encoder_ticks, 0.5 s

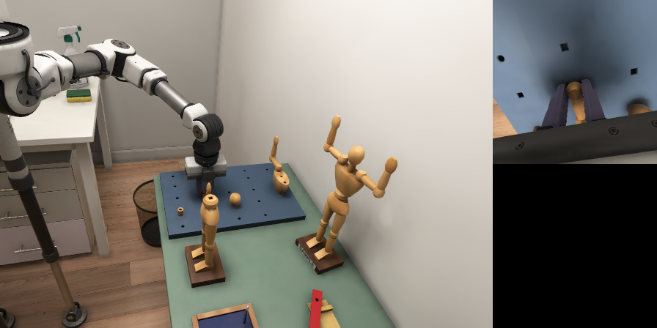R joints -71 84 107 117 103 78 32, 647 85 792, 0 0 -100, 99 16 0, 21. Torso joints 665. Base. Camera 600 -674 1457, 17 80 -58, 99 -13 11
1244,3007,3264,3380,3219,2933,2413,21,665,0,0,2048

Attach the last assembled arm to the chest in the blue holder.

1264,3061,3181,3364,3129,2978,2429,0,665,0,0,2048
